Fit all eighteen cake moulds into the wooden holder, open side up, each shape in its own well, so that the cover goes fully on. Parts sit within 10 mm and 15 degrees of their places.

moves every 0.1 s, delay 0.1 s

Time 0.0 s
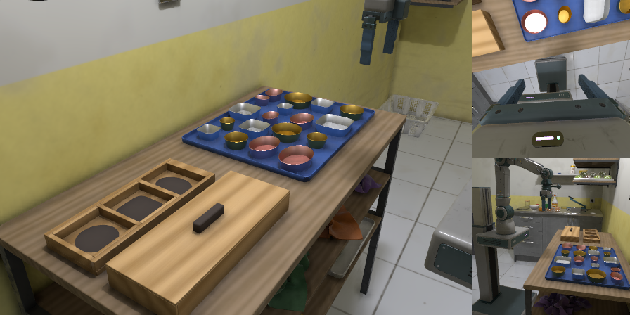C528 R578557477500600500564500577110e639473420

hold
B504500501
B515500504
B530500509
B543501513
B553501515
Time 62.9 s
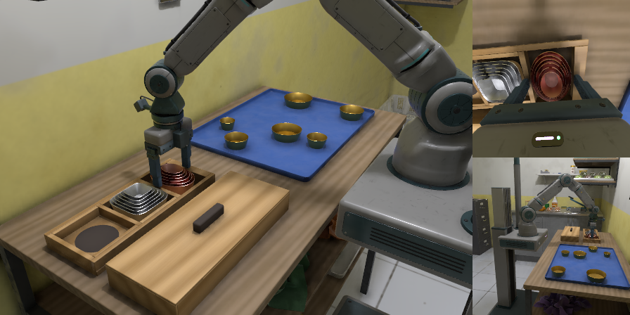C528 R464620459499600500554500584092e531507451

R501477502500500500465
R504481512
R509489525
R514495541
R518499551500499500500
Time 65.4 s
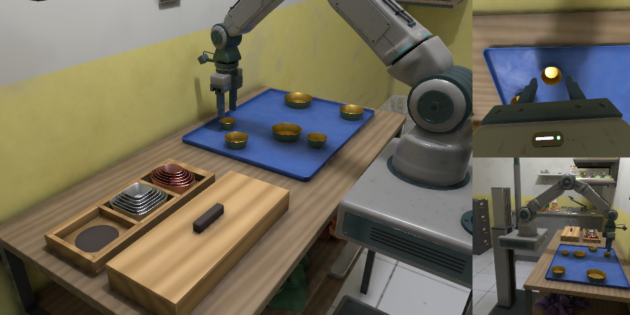C528 R494618546500600500550500587057e547511496

R500515500
R500508500
R500503500
R500501500
hold
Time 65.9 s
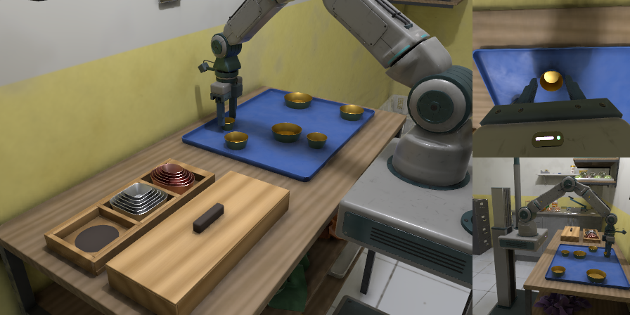C528 R494624546500600500550500587057e546514497

R500500500500500500485
hold
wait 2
R500499500
R500494500500500500493
R500488500
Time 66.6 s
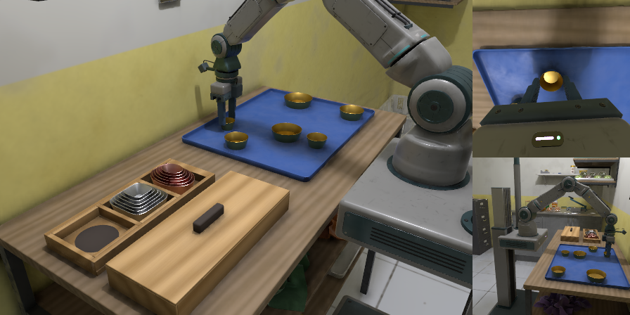C528 R494624546500600500550500587047e546514497

R500481500500500500504
R500478500
R500484500
hold
hold
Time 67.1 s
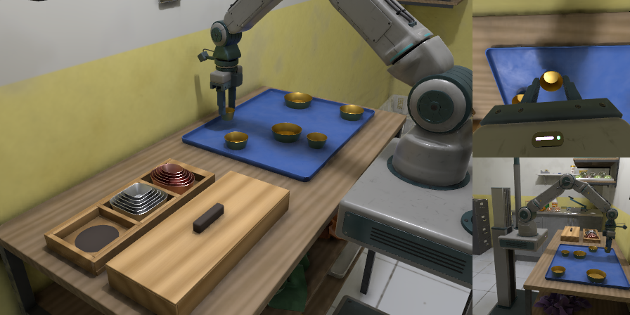C528 R494615546500600500550500587047e548510495

hold
hold
hold
R512494494
R527490487
R543491480
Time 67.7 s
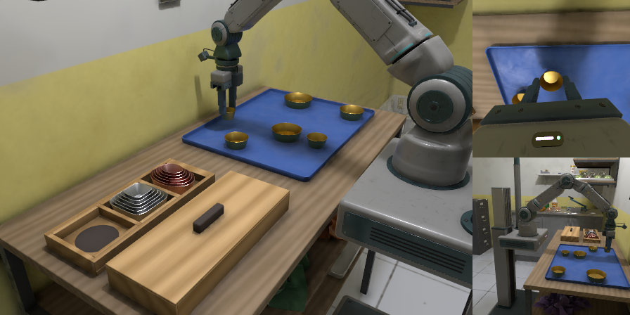C528 R495614545500600500550500587047e549508494

R553497476
R558500474
R559500473
R559499473
R559499473
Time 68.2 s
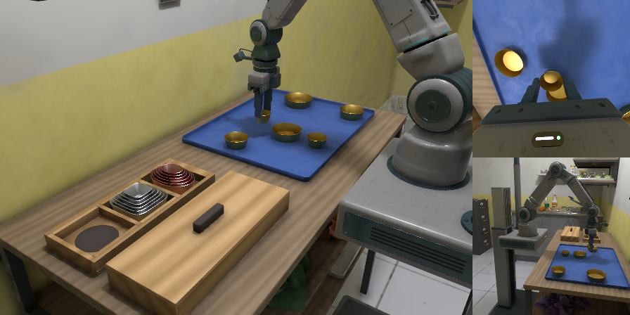C528 R524612532499600501550500587047e565492486

R559499473
R556499474
R546499479
R533499486
R517499493
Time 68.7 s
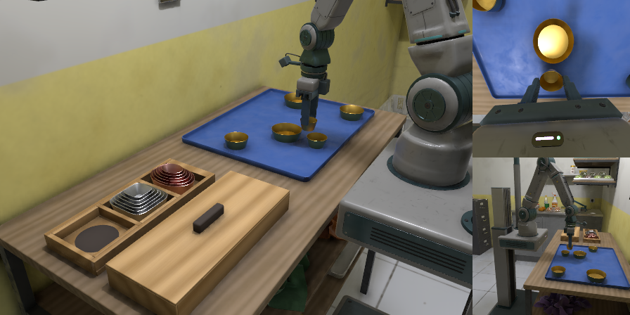C528 R554612519499600501550500587047e581481477

hold
hold
hold
R500500500
hold
R500505500
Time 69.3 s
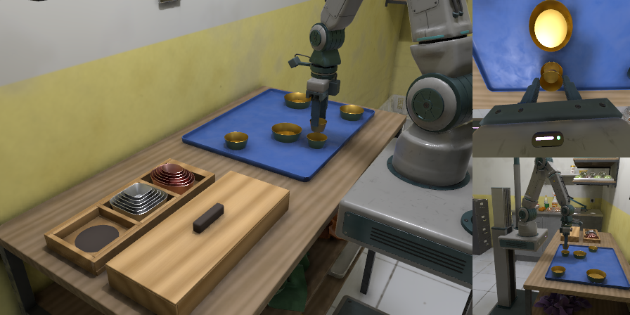C528 R558612517500600500550500587047e583480476

R501512500
R501518500
R500521501
R499518501
R499511500
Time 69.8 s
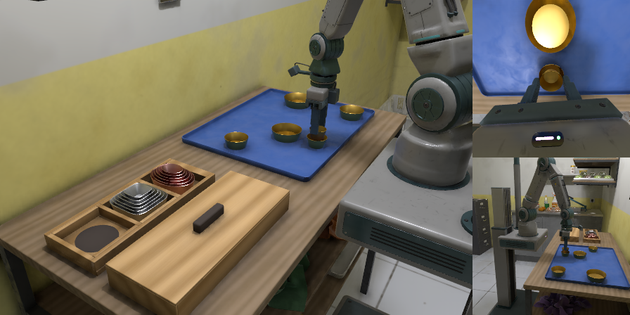C528 R558619517500600500550500587047e580483481

R500505499500500500521
hold
hold
hold
R500502500
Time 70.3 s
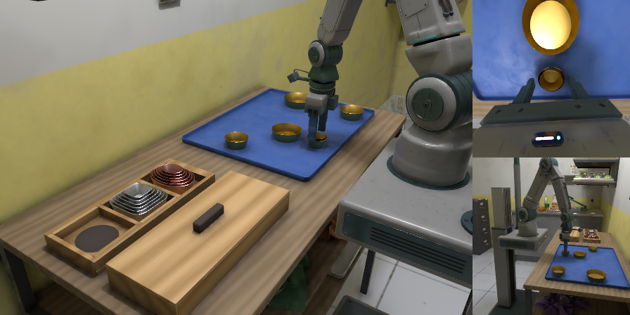C528 R558622517500600500550500587068e578485484

R500505500
R500506500
hold
R500501500500500501484
hold
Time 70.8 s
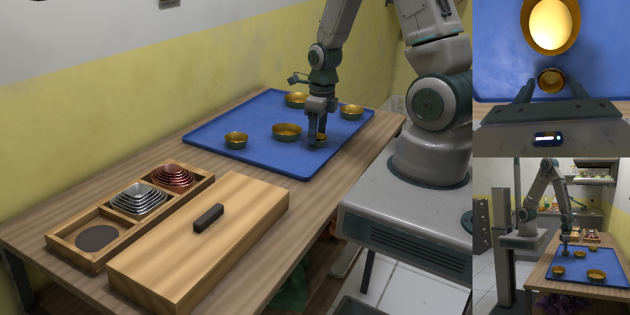C528 R558624517500600500550500587068e577486485

R500500500500500500500
hold
R500497500500500500493
R501491500500500500504
R501484500
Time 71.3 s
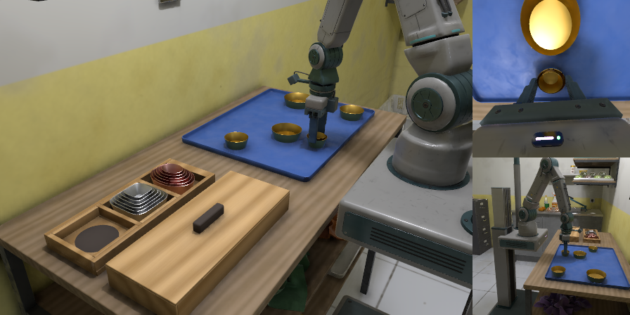C528 R558624517500600500550500587057e578486485

R500478500
R492477500
R479482500
R462489500
R446495500
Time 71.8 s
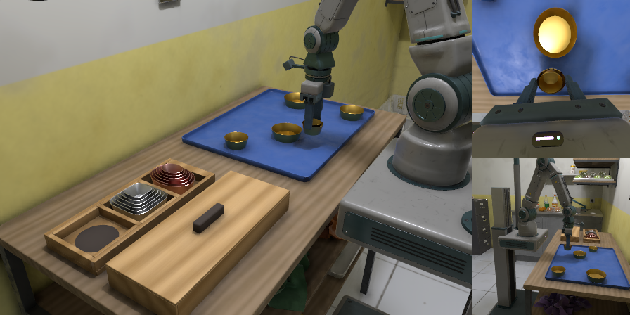C528 R552613517500600500550500587057e581481477

R437499499
R434501499e464515501
R434500500
R435500500
R443499500
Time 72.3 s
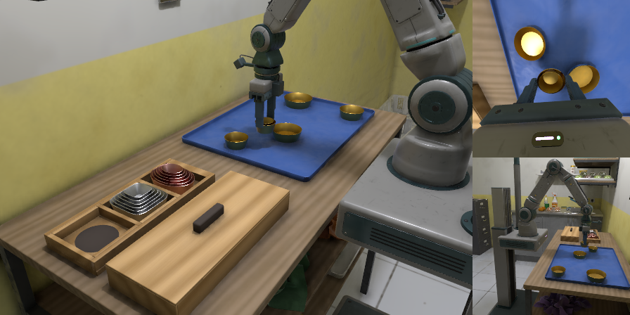C528 R517612516500600500550500587057e564488478

R456499499
R473498499
R489499500
hold
R500500500
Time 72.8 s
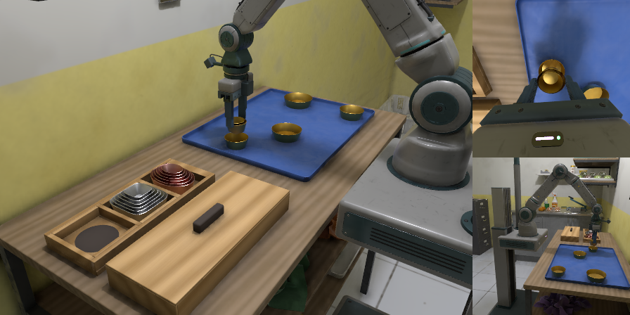C528 R501612516500600500550500587057e554494478

hold
R500504501
R501512501
R501518501
R501521500
R501518500
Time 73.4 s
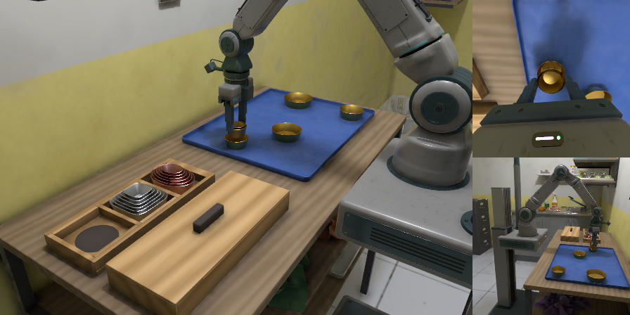C528 R501616516500600500550500587057e552496480

R500511500
R500505500500500500521
hold
hold
hold
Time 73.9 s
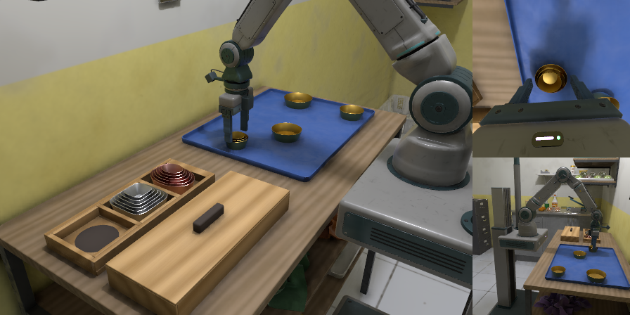C528 R501622516500600500550500587078e549499481

R500502500
R500505500
R500506500
hold
R500501499500500500484
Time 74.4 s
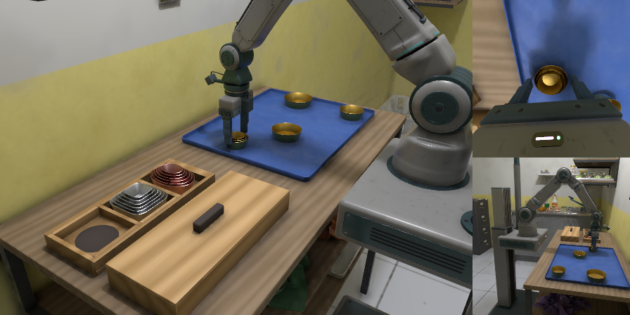C528 R501624516500600500550500587078e549500482

hold
R500500500
hold
R500497500
R500491500500500500493
R500484500500500500504
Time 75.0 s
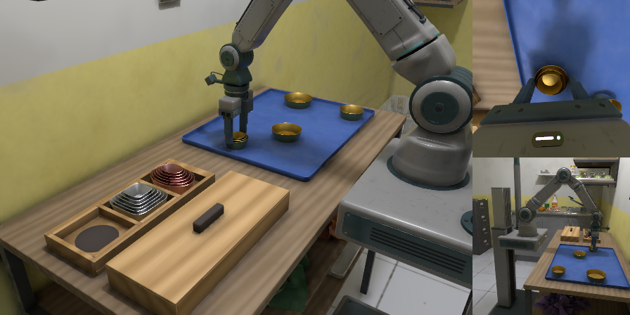C528 R501623516500600500550500587068e549500482

R500478500
R506477504
R517481510
R532488517
R545495525
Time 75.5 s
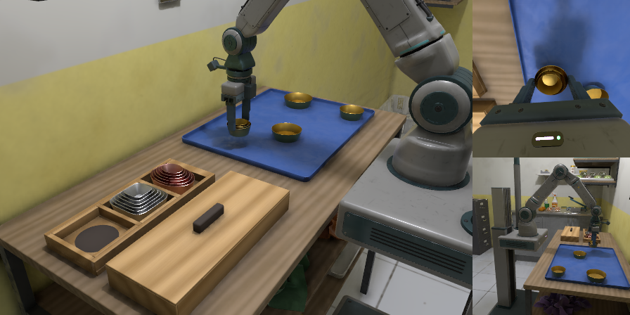C528 R504613518500600500550500587067e555494480

R552499529
R554500530
R554500530
R554500530
R554500530
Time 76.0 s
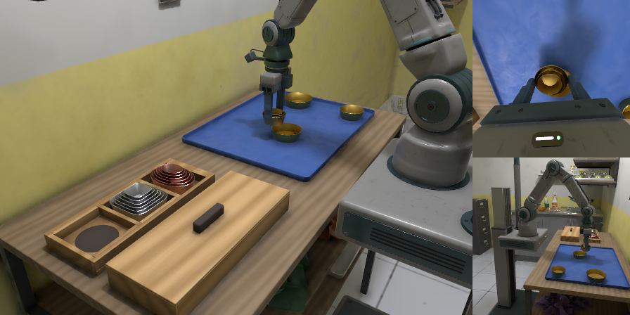C528 R531612533499600500550500587067e569490486

R554500530
R554499530
R554500530
R554500530
R554500530
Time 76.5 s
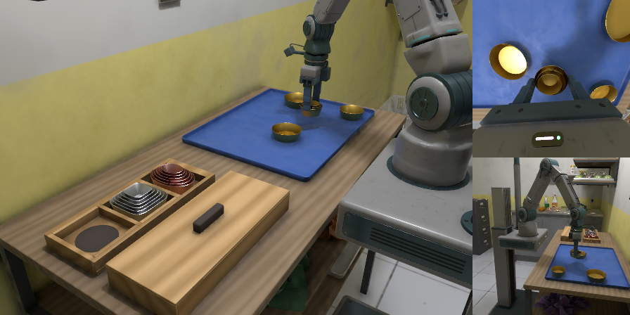C528 R561612550500600500550500587067e582490494

R554500529
R554499529
R548498526
R537499520
R522499513
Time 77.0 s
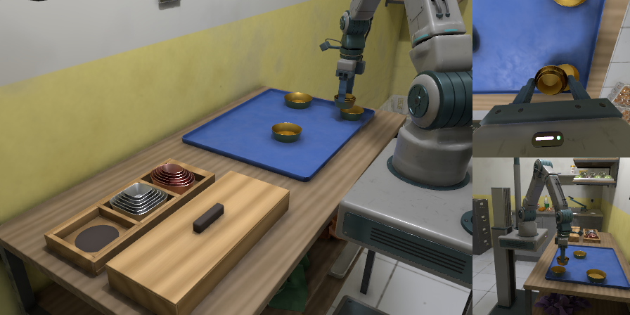C528 R590612566500600500550501587067e595493503

R509500505
hold
hold
hold
R500508501
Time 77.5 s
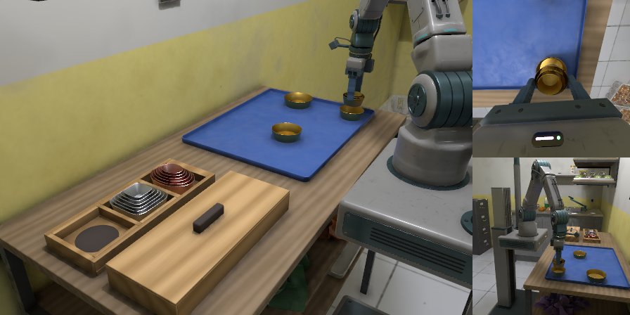C528 R595612569500600500550500587067e598494505

R499516502
R499520502
R500520500
R500514499
R500508500500500500521
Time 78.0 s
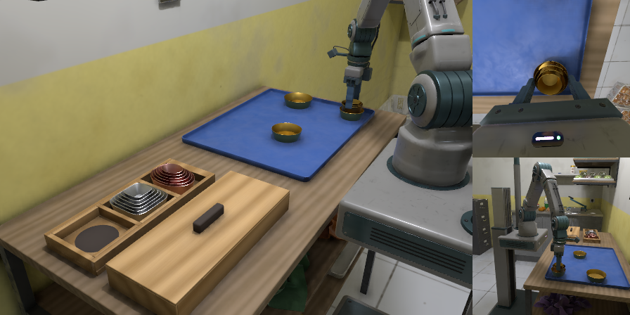C528 R595620570500600500550500587067e598498509

R500503500
hold
hold
hold
R500503499
R500506498
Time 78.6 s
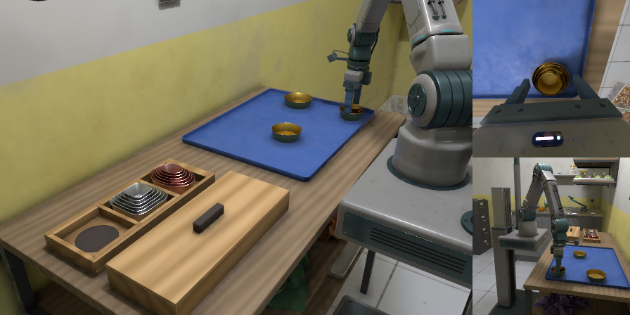C528 R595622570500600500550500587088e598500510

R500505498
R500502499500500500484
hold
hold
hold
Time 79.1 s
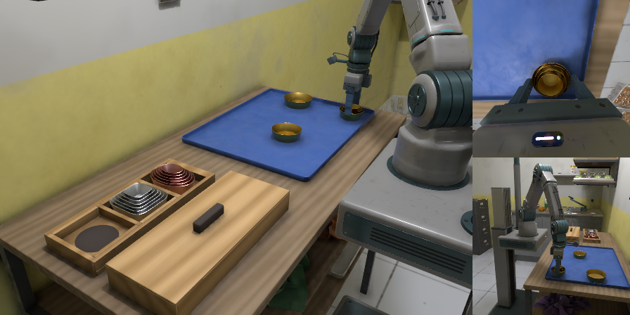C528 R595624569500600500550500587078e598500511

hold
R500495500500500500493
R500488500500500500504
R500480500
R498476499
R489478493
R477484485
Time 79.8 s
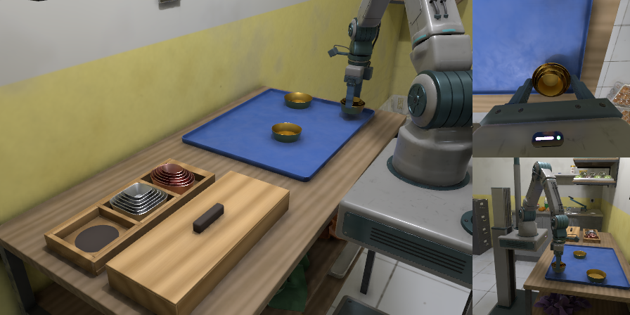C528 R595617569500600500550500587078e598496507

R462492475
R452497468
R448499465
R447499465
R447500465
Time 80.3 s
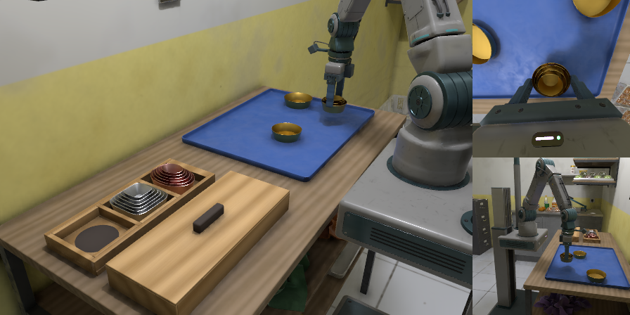C528 R574612555500600500550500587078e588490497

R448500465
R448499465
R449499466
R458498472
R471498480
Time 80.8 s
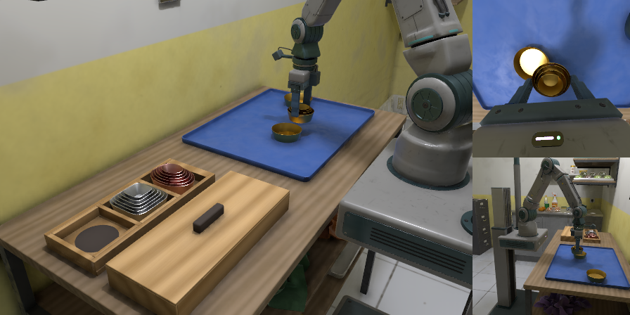C528 R546612536500600500550500587078e576487487

R486499490
hold
hold
R500499500
R500501500
